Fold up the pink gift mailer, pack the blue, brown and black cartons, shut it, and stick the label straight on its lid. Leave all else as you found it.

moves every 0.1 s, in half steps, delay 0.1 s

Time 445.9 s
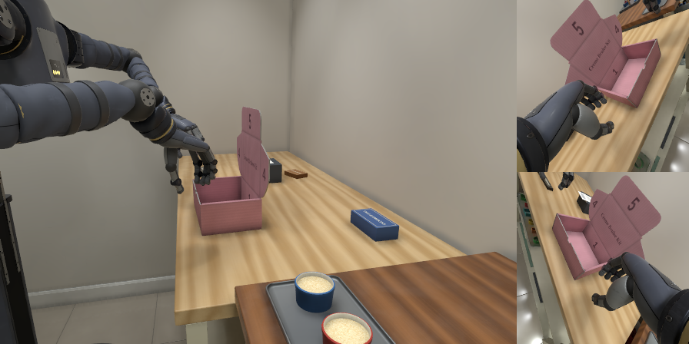C514 R461548423507600507554491583040t515520625i521574626m504574625r488575622l472577609e410501328 L441549515512599496410512541039t515480624i521426625m504426625r488426622l473423609e371470589

R491486471488468511500e513468492 L481488530506534513500e473466504
R492492480493478508500 L481488530506534513500e478472501
L484486528507532511500e483478501
L488492517504520508500
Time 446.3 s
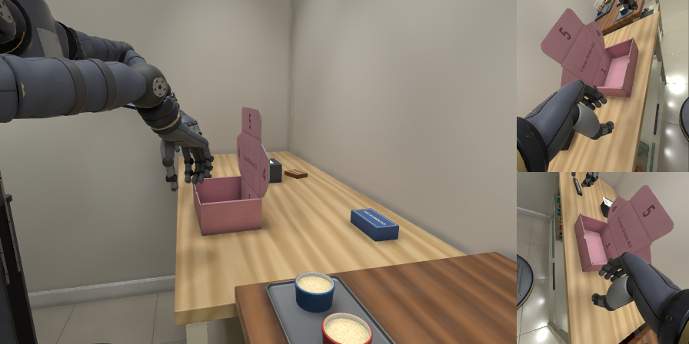C514 R459546418500600500538500593040t515520625i521574626m504574625r488575622l472577609e412496326 L437546521502600499422503562039t515480624i521426625m504426625r488426622l473423609e366464589

L494498506
R500500500 L497502501501502503500
hold
hold
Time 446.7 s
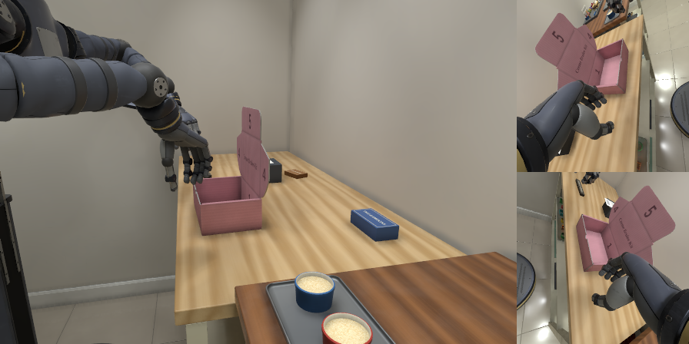C514 R459546418500600500538500593040t515520625i521574626m504574625r488575622l472577609e412496326 L435545523500600500426500567039t515480624i521426625m504426625r488426622l473423609e366463589

R540502482500516500500t500498500i500502500m500502500r500502500l500502500
R582504464498532499500t500489500i500510500m500510500r500510500l500510500
R601504456498538499500t500481500i500518500m500518500r500516500l500517498
R603504457501540498500t500482500i500517500m500517500r500517500l500515497
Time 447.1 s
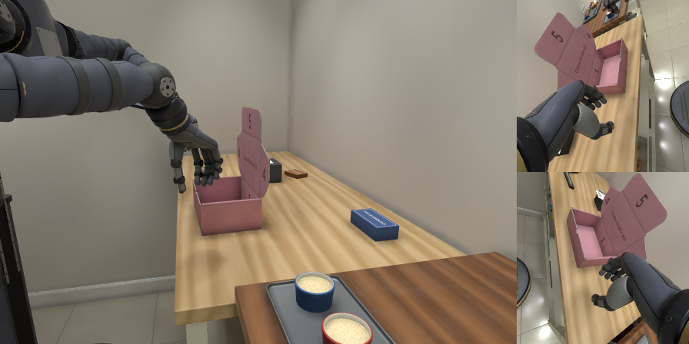C514 R470546413500600500551500586052t515514625i521580626m504580626r488581622l472584609e414498328 L435545523500600500426500567039t515480624i521426625m504426625r488426622l473423609e366463589

R601506458501540498500i500511499
R600504460499538497500l500504499
R603504470498538499500
R608504482500538500500
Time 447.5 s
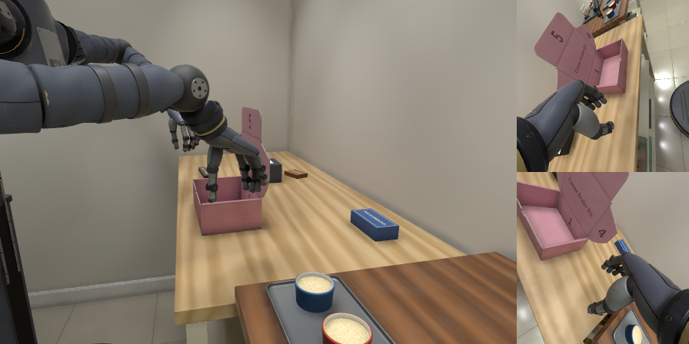C514 R492547405500600500573500568081t515499625i521595625m504594626r488595622l472596606e419503333 L435545523500600500426500567039t515480624i521426625m504426625r488426622l473423609e366463589

R611506498499536497500
R611506510499534497500
R609506522499532497500
R607504532499530497500
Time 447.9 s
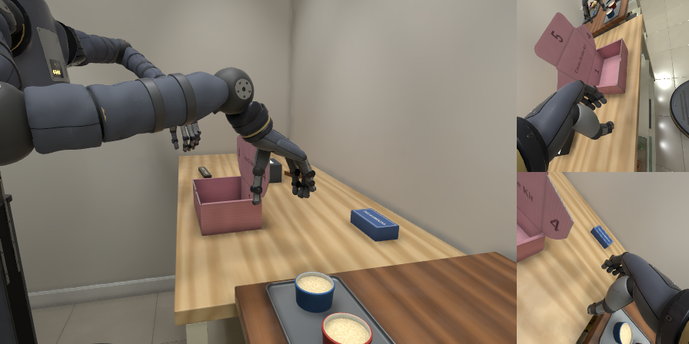C514 R515549404500600500588500547081t515499625i521595625m504594626r488595622l472597606e432510348 L435545523500600500426500567039t515480624i521426625m504426625r488426622l473423609e366463589

R606504536499528497500
R600504536499526497500
R562502523499516497500
R522500510
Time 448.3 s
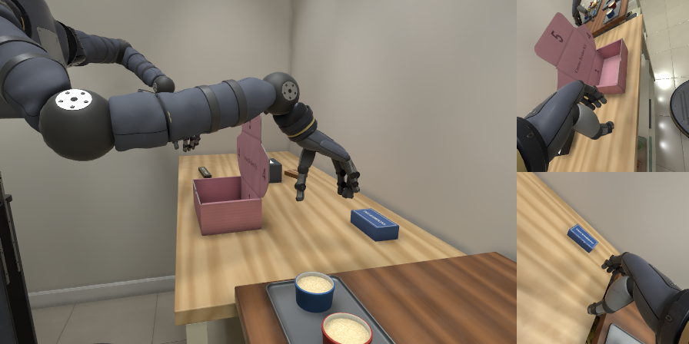C514 R537550411500600500596500528081t515499625i521595625m504594626r488595622l472597606e444510366 L435545523500600500426500567039t515480624i521426625m504426625r488426622l473423609e366463589

hold
hold
R498500499500500500500
hold
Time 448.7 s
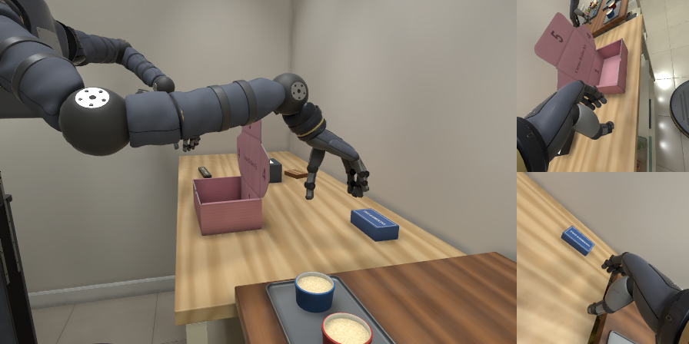C514 R537550411501600500596499528081t515499625i521595625m504594626r488595622l472596606e444510366 L435545523500600500426500567039t515480624i521426625m504426625r488426622l473423609e366463589

R501500503
R502498501e503500497 L500498500e496506501
Re504506495 Le491512501
Re504514495 Le487518500
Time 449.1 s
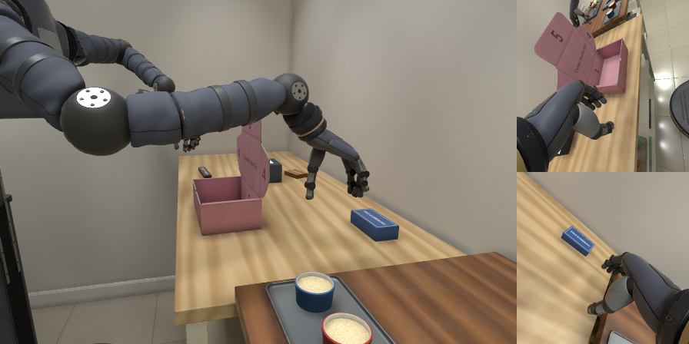C514 R538550412501600499596500528081t515499625i521595625m504594626r488595622l472596606e445510366 L435545523500600500426500567039t515480624i521426625m504426625r488426622l473423609e365464589

R500496500e505518498 Le487522502
Re505520498 Le485526501
Re507522498 Le485530501
Re507524498 L500498500e483532501
